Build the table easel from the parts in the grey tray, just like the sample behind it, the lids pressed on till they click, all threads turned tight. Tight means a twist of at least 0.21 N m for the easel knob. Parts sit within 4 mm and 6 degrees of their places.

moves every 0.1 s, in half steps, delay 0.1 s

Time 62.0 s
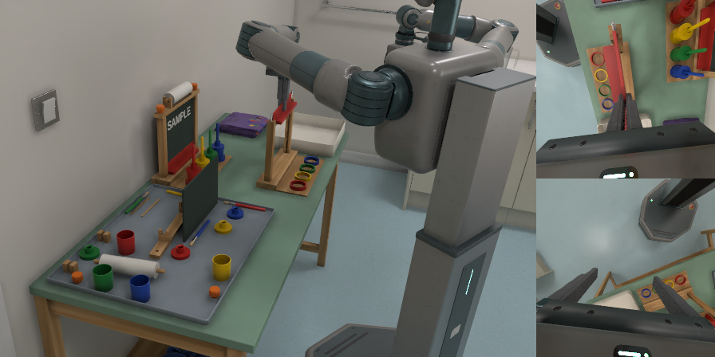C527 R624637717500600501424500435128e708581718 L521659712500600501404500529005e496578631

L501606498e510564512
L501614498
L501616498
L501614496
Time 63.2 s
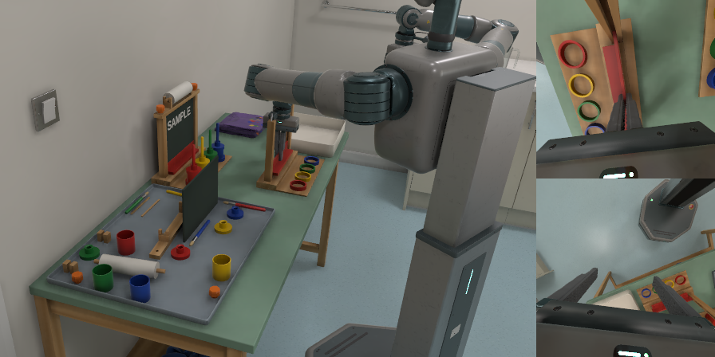C527 R624637717500600501424500435128e708581718 L521710712500600500404500529005e502610635

hold
L501504498
hold
hold
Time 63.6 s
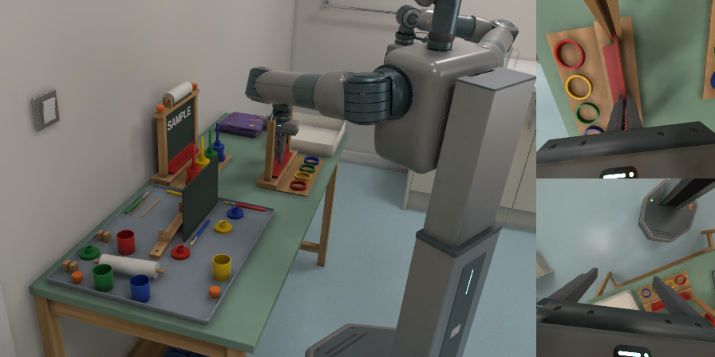C527 R624637717500600501424500435128e708581718 L521712712500600500404500529005e503612635

hold
L501500496500500500517
hold
hold
hold
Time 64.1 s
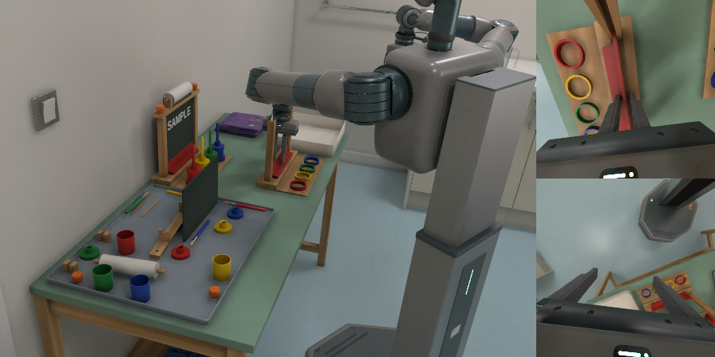C527 R624637717500600501424500435128e708581718 L521712712500600500404500529022e503612635

L499496496
L499482496
L499462497
L499428497
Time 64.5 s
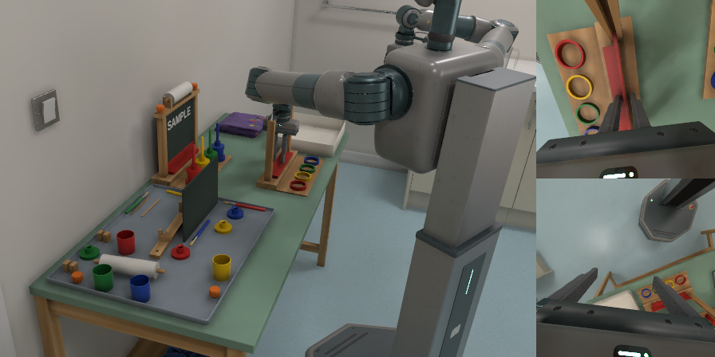C527 R624637717500600500424500435128e708581718 L521711712500600500404500529022e503612635

L501402498e482440498
L499382497e480424497
L499374496e479422492
L496374492e480426491
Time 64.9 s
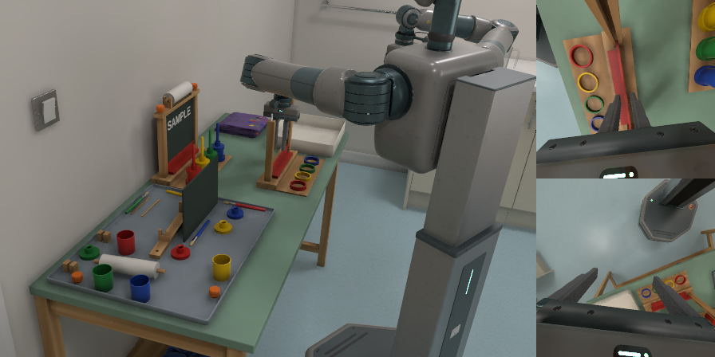C527 R624637717500600500424500435128e708581718 L521695712500600501404499529022e499602634

L494374487e479428488
L488376481e478426484
L484376473e474428478
L478382462e467428467
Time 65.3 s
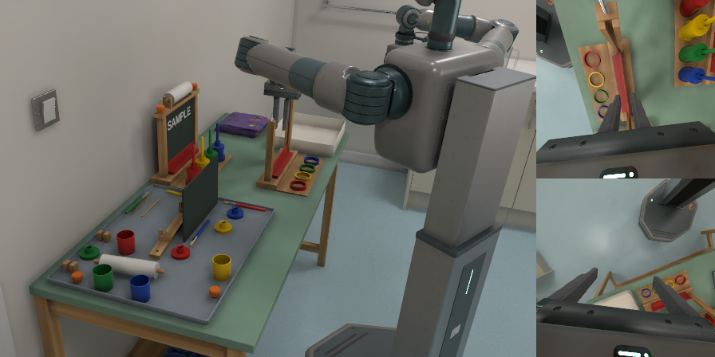C527 R624637717500600500424500435128e708581718 L520674711499600501404499529022e495589631

L471386451e462428458
L459394436
L450400420
L438412401
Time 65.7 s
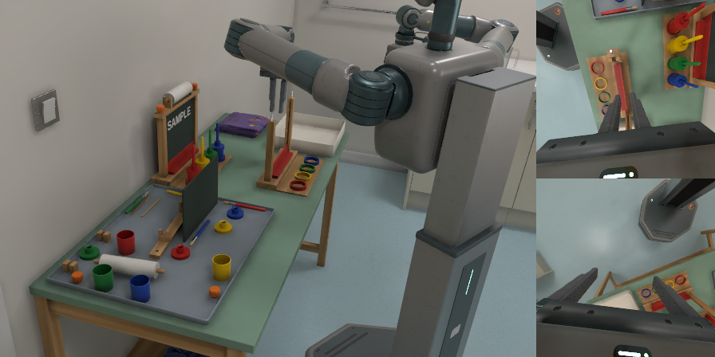C527 R624637717500600500424500435128e708581718 L515655702499600501404499529022e488576624

L426426382498502499500e424454394
L416446369e419466377
L410462361e423474368
L410476357
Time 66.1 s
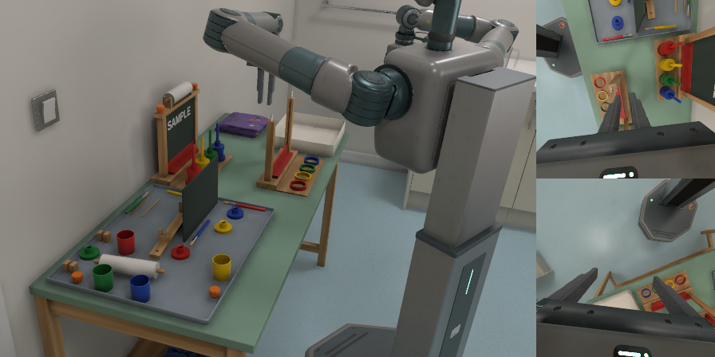C527 R624637717500600500424500435128e708581718 L503643683500600501404499529022e475567606

L410484357
L410490357
L408496356e450508350
L408510356498502499500e459514349
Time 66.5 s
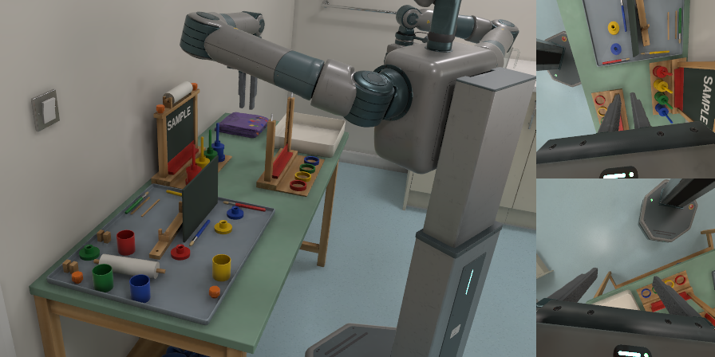C527 R624637717500600500424500435128e708582718 L488640659500600501404499530022e463566581

L411528359
L415550365
L419570371
L423584378
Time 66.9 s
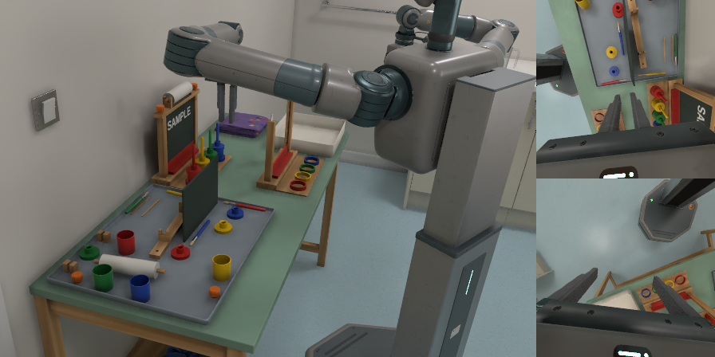C527 R624637716500600500424500435128e708582718 L473645636500600501405500530022e457569555

L427592384e497554390
L437594398e502550407
L449592413e505544423
L467578443e503536456
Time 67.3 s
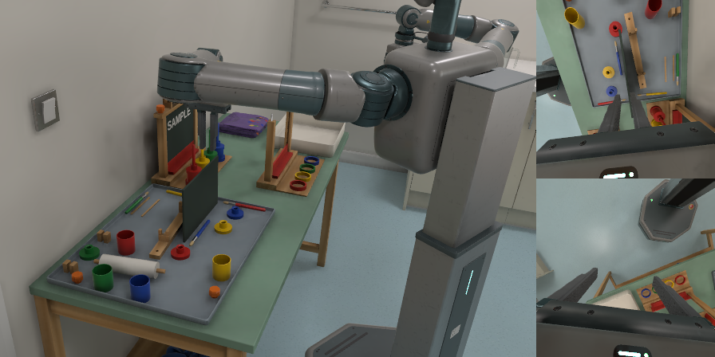C527 R624637716500600501424500435128e708581718 L461661617501600500405500530022e457579534

L483560470e501522485
L495534490e499512502
L501514498
hold
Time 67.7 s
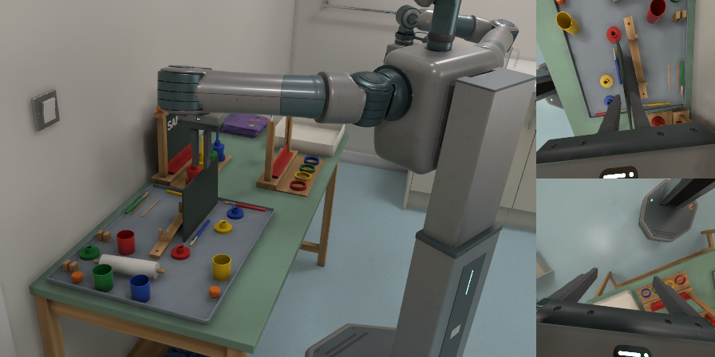C527 R624637716500600501424500435128e708582718 L458671611500600500405500530022e457584528

hold
hold
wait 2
L502500501
hold
